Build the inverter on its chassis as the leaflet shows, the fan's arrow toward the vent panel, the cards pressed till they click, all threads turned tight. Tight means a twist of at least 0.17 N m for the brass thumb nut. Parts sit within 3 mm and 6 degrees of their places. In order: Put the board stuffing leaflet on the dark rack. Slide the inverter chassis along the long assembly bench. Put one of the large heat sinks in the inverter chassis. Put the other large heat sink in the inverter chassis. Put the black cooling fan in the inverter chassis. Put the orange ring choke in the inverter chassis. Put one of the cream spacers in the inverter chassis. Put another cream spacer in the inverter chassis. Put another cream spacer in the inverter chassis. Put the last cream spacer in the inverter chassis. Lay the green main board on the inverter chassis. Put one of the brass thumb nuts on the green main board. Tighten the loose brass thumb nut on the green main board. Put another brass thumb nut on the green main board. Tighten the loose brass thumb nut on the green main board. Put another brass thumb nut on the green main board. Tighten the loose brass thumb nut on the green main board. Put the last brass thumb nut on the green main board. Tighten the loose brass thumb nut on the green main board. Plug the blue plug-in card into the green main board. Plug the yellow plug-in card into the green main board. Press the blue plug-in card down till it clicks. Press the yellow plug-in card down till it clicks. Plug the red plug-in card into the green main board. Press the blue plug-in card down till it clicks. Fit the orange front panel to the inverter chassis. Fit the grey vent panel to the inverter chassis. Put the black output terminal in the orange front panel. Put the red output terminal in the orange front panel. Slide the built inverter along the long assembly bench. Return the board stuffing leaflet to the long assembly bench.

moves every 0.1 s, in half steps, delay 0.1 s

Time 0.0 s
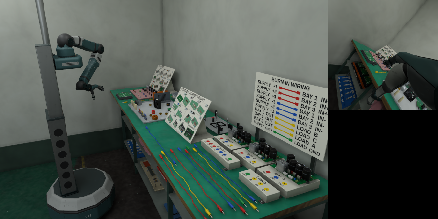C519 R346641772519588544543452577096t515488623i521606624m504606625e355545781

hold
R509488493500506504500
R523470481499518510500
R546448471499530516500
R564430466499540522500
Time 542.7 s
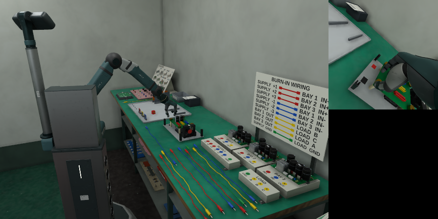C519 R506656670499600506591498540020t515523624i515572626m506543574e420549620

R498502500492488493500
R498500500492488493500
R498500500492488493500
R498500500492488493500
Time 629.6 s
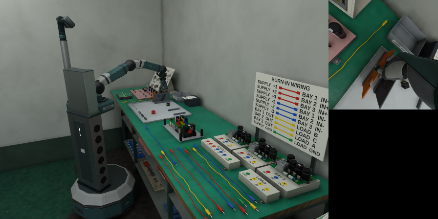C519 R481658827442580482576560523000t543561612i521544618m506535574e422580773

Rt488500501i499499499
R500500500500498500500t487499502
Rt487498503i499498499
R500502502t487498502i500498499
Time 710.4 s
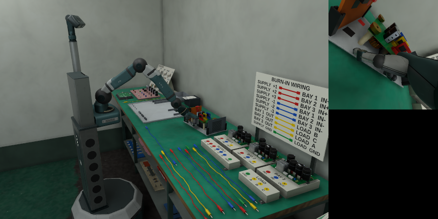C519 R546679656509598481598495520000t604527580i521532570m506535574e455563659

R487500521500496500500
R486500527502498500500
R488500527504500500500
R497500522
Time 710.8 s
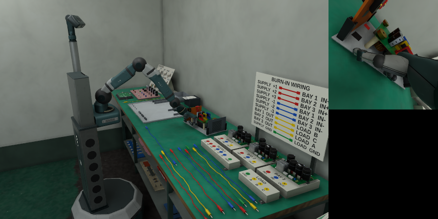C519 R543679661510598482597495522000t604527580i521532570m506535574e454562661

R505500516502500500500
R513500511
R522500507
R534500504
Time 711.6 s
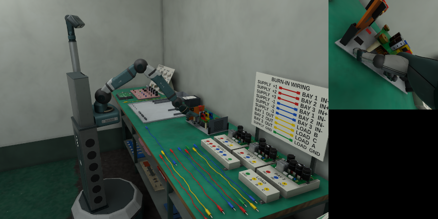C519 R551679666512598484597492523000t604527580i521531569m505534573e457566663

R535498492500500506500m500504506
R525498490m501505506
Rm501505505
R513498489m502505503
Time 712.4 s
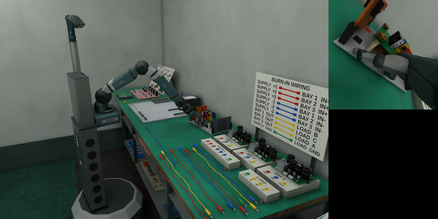C519 R555679665511598483597493523000t604527580i521532570m507537574e458568663

R500500498502502504500m496494495
R490500499504504504500m498497499
R486502505504504502500m500501502
R487502515504502500500m502503503
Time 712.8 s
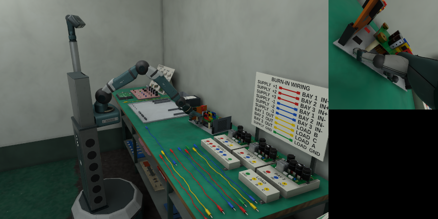C519 R554679665510598485598494521000t604527580i521532570m504532571e458567663

R497500518
R507500513m501501501
R518500507
R524500504
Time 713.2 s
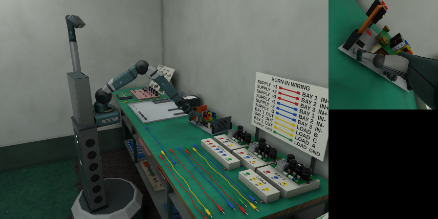C519 R553679668510599486598493520000t604527580i521532570m506535573e458567664

R536500504
R546500501m500501502
R550498497m500503504
R545500491m500504505
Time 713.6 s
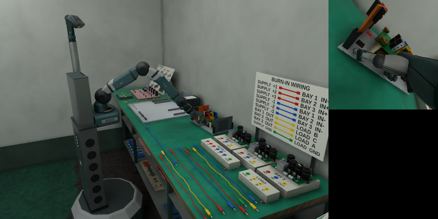C519 R558679670512598487597490521000t604527580i521531569m506534572e460570665

R541500491m500505506
R535500492m500506507
R527498492499502508500
hold
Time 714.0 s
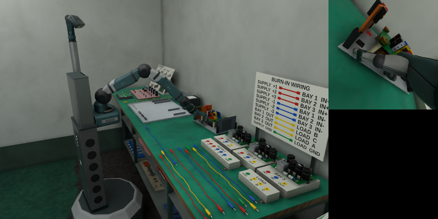C519 R563680670512598487597490521000t604527580i521532570m506536576e462574665

Rm500502503
R512498497500500506500m499500500
Rm500497497
Rm500496494
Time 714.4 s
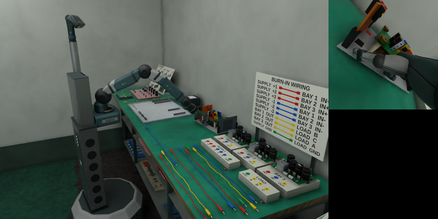C519 R564679669512598487598491520000t604527580i521532570m505537576e462574665

R506500498m501496494
R500500498m501497495
R483498491m500501500
R461492481500502504500m500502503
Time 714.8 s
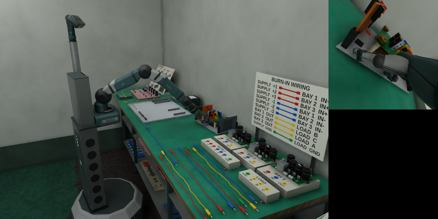C519 R564679669510599487598493520000t604527580i521532570m506532570e462574664

R447478478500502502500m500503504
R445460482500502500500
R445438490
R446418494502502502500
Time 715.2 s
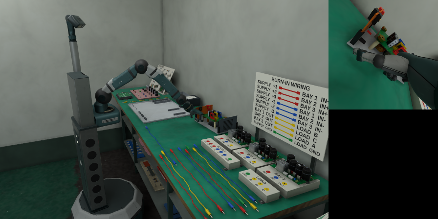C519 R554673666510599486598493519000t604527580i521532570m506535574e457566663

R450404503504504504500
R453400509508508505500
R455398515512512507500
R459400517514514507500
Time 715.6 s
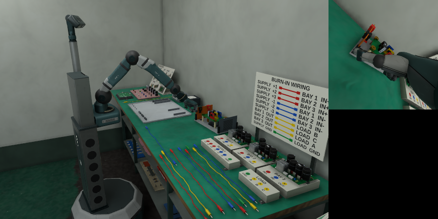C519 R543654667508599490599494515000t604527580i521532570m506535574e443551663

R463408518514514507500
R469422516512512507500
R477446513508508507500
R487466507504504504500
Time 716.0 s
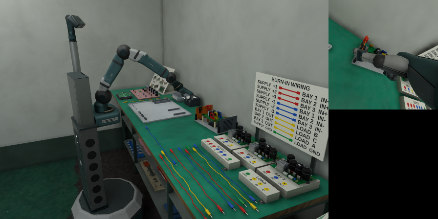C519 R535635671503600499600497505000t604527580i521532570m506535574e428540664

R496484504502502502500
hold
hold
hold
Rt499497503i500499506m500500501
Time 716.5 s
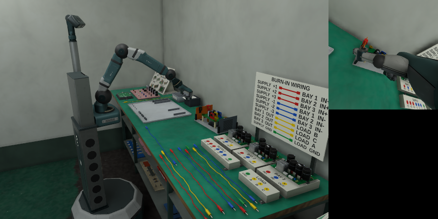C519 R534633672502600500600498504000t604527580i521532570m506535574e427539664

Rt486485519i499505530m499503515
Rt459471536i500533553m499522539
Rt428468538i500561548m499549548
Rt424476524i501565524m499561535
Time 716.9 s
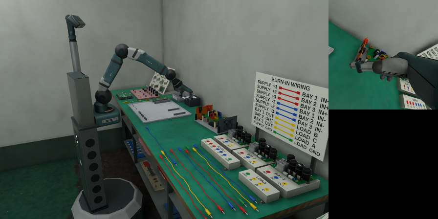C519 R534633672502600500600498504042t567500615i521560623m505553611e427539664

Rt447488508i500543502
Rt476495500i500521496m499528501
Rm500514499
hold
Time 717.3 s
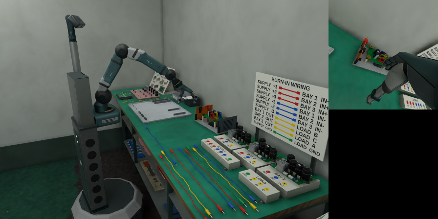C519 R534633672502600500600498504096t516488623i521603625m504601625e427539664

hold
hold
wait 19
R500494500
R500486500e500486500
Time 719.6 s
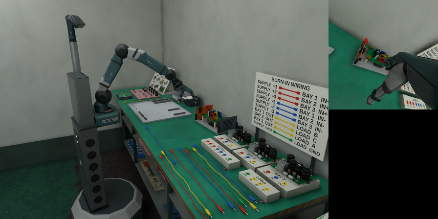C519 R534632671502600500600498504096t515488623i521605624m504606625e427539664

R500478500e500476500
R500474500e502470500
R498468500e500466500
R500460500e498460500
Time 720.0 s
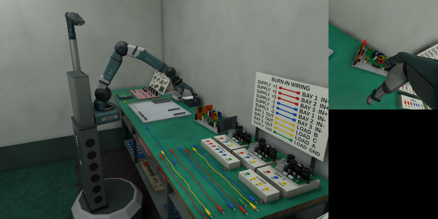C519 R534628672502600500600498504096t515488623i521605624m504606625e427535664

R500452500e498458500
R500448500e496456500
R500450500e496456500
R500456500e500458500
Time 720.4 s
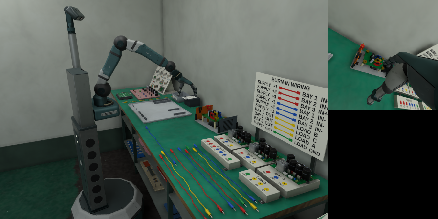C519 R534616672502600500600498504096t515488623i521605624m504606625e426524664

R500460500e500458500
R500460500e500458500
R500460500e500458500
R500458500e500458500
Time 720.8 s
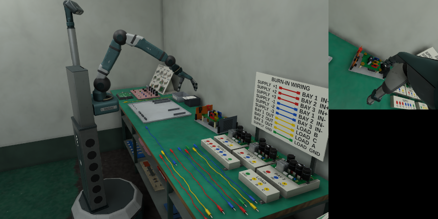C519 R534608672502600500600498504096t515488623i521605624m504606625e426518664

R500458500e500458500
R500458500e500458500
R500458500e500458500
R500460500e500458500
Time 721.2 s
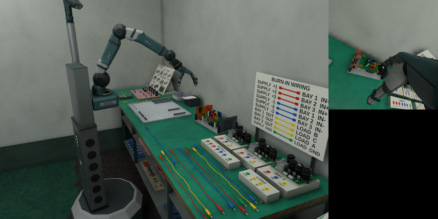C519 R534598672502600500600498504096t515488623i521605624m504606625e426507664

R500458500e500458500
R500458500e500458500
R500458500e500458500
R500460500e500458500
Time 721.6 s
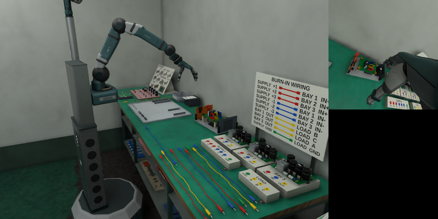C519 R534591672502600500600498504096t515488623i521605624m504606625e426500664

R500460500e500458500
R500456500e500458500
R500456500e500458500
R500458500e500458500
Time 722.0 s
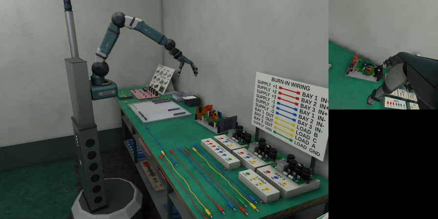C519 R534580672502600500600498504096t515488623i521605624m504606625e426489664

R500458500e500458500
R500458500e500458500
R500460500e500458500
R500460500e500458500
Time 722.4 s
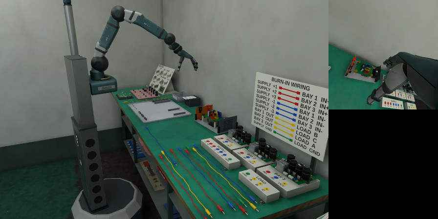C519 R534572672502600500600498504096t515488623i521605624m504606625e426480664

R500458500e500458500
R500456498e500458500
R500456498e500458500
R500458500e500458500
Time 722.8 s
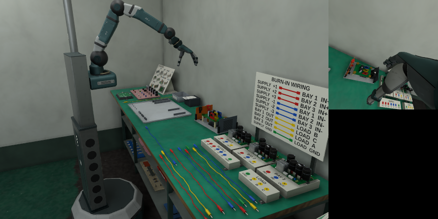C519 R534564671502600500600498504096t515488623i521605624m504606625e426473664

R500458500e500458500
R500460500e500458500
R500460500e500458500
R500458500e500458500
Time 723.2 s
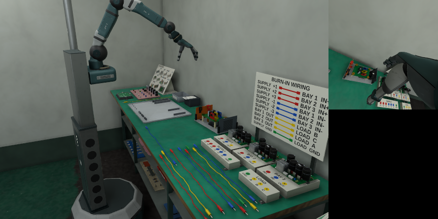C519 R534555671502600500600498504096t515488623i521605624m504606625e426464664

R500458500e500458500
R500458500e500458500
R500462500e502458500
R500468500e504458500
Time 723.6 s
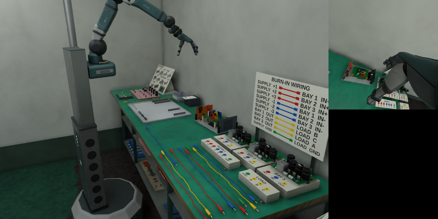C519 R534546671502600500600498504096t515488623i521605624m504606625e426455664

R500476500e504468500
R500484500e502480500
R500490500e500490500
hold
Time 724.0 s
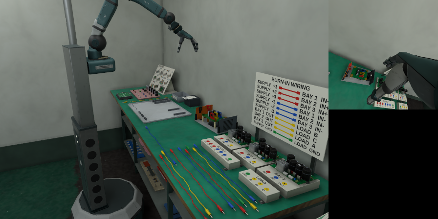C519 R534542671502600500600498504096t515488623i521605624m504606625e427449664

hold
hold
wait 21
B500500497
B500500492
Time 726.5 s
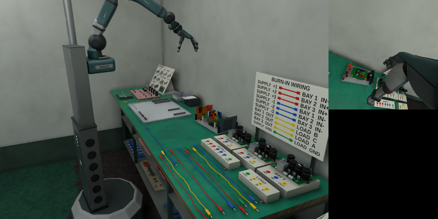C519 R534541671502600500600498504096t515488623i521605624m504606625e427448664

B500500486
R500500500 B500500480
R500500498 B500500474
B500500468
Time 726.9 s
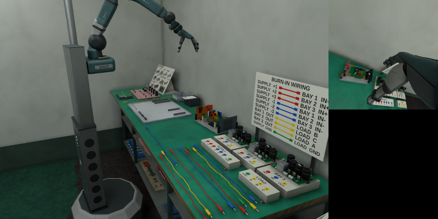C519 R535541666502600500600498500096t515488623i521605624m504606625e427448662

B500500462
B500500457
B500500451
B500500446
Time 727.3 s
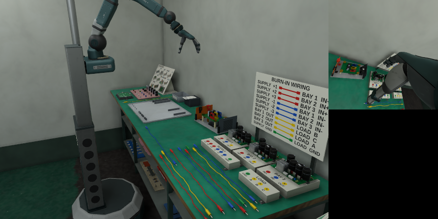C519 R535541645502600500599498488096t515488623i521605624m504606625e428448654

R500500498 B500500442
B500500438
B500500433
B500500428
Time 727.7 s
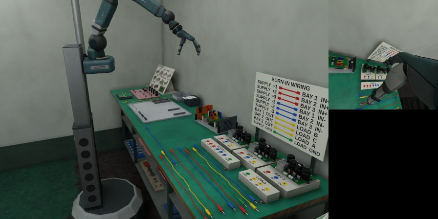C519 R532541621502600499596498473096t515488623i521605624m504606625e427448647

B500500425
R498500498 B500500422
B500500420
B500500417
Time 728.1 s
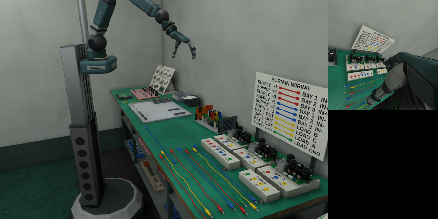C519 R521541588501600499588498453096t515488623i521605624m504606625e424448636

B500500415
B500500413
B500500412
B500500412
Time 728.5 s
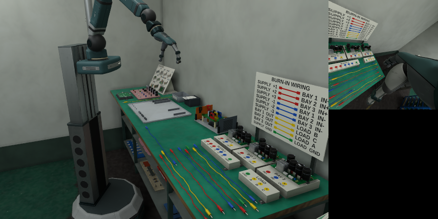C519 R500541554501600499574498432096t515488623i521605624m504606625e418448624

B500500412
B500500412
B500500412
B500500414
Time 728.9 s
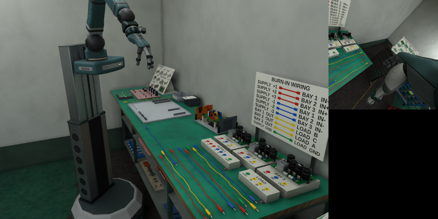C519 R465541522501600498551498414096t515488623i521605624m504606625e406448612

B500500415
B500500417
B500500420
B500500423
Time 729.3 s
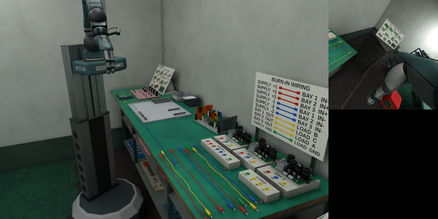C519 R434541506500600498531498405096t515488623i521605624m504606625e398448607

B500500426
B500500429
B500500434
B500500438
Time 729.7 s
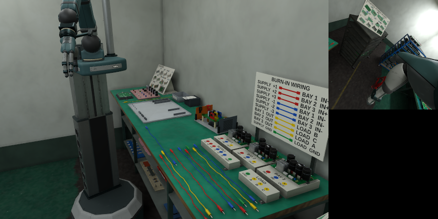C519 R400541496500600498510498400096t515488623i521605624m504606625e387448603

R500500500 B500500443
B500500448
B500500453
R502498500 B500500458
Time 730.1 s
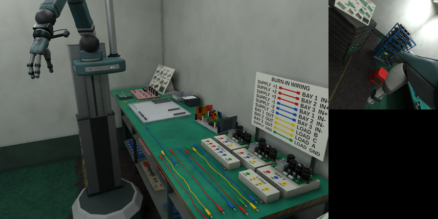C519 R373542494500600498493498400096t515488623i521605624m504606625e378448602

B500500464
B500500470
B500500476
B500500481
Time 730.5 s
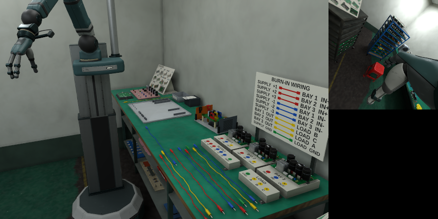C519 R356541495499600498482498402096t515488623i521605624m504606625e372448602

B500500487
R502500500
B502500499
B506500501
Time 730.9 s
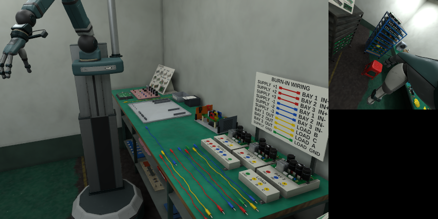C519 R349541496499600498478498403096t515488623i521605624m504606625e370448602

B512500501
B518500500
B524500500
R500502498 B529500500
